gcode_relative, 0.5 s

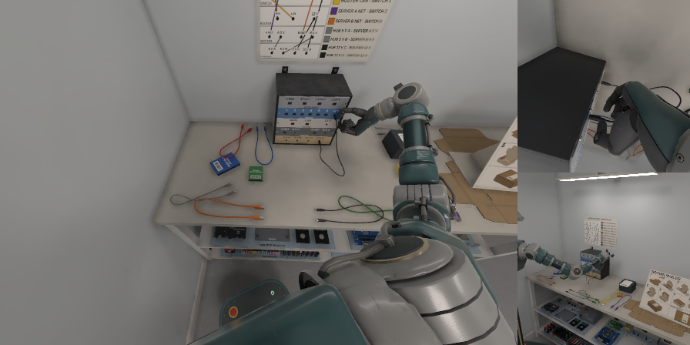R 538 -527 173, 73 65 -20, -16 -12 -98, 9, tips 17 30 106, 18 64 108, 7 44 74, -10 40 66, -21 39 58. Base. Camera 120 -33 632, 53 -21 -82, -37 -93 0

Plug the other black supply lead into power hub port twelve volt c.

G91 G1 X-43.3 Y11.0 Z1.8 A0.0 B0.0 C0.0 S8.7
M100 (little) -0.2 1.0 0.6
